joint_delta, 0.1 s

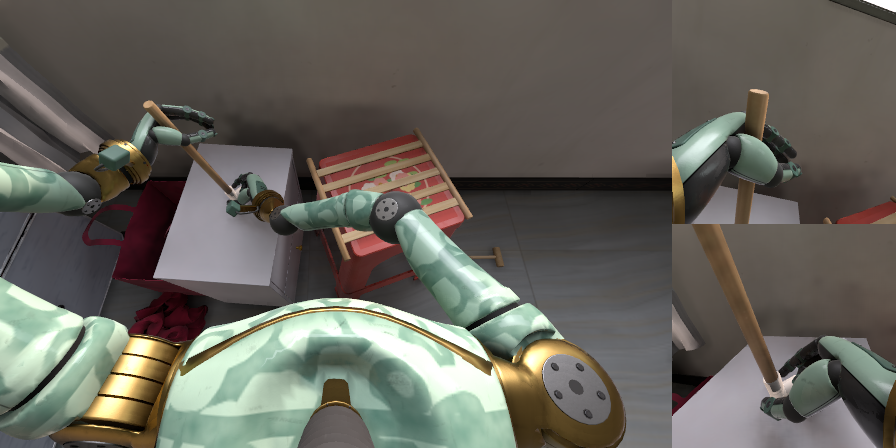R joints 78 -22 55 59 8 35 -5, 426 238 429, 7 82 -57, 100 -8 0, 19, tips 13 17 104, 13 61 105, 5 36 62. L joints 155 28 -25 122 -72 56 84, 440 216 621, 38 -82 -43, -92 -34 -16, 6, tips 13 -30 105, 18 -48 105, 3 -48 105. Torso joints 247. Head 0 66. Camera 114 3 965, 40 0 -92, 0 -100 0

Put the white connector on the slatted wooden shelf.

R500500500500500500500493t500505500i500496500m501500500 L500500500500500500500501t500500500i501500500m500500500
